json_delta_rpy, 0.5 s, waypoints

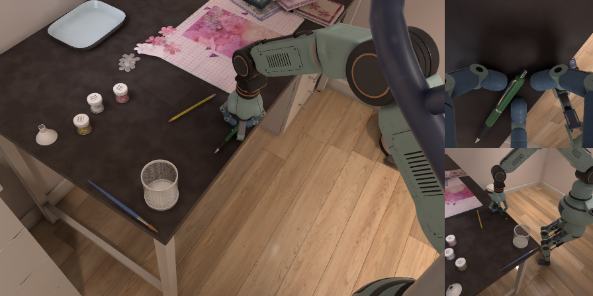R 529 228 859, 0 0 -100, -74 -67 0, 28, tips 0 -22 132, 19 11 132, -19 11 132. Camera -98 486 1685, 56 -19 -81, -22 -97 8

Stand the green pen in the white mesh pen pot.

{"arm": {"position": {"x": -0.9, "y": 0.1, "z": -0.9}, "rotation": {"roll": -0.1, "pitch": -0.3, "yaw": -0.3}, "grip": 0.13, "thumb": {"thumb_x": 0.0, "thumb_y": 5.0, "thumb_z": 0.0}, "index": {"index_x": -4.7, "index_y": -3.1, "index_z": 0.1}, "middle": {"middle_x": 4.7, "middle_y": -3.1, "middle_z": 0.1}}}
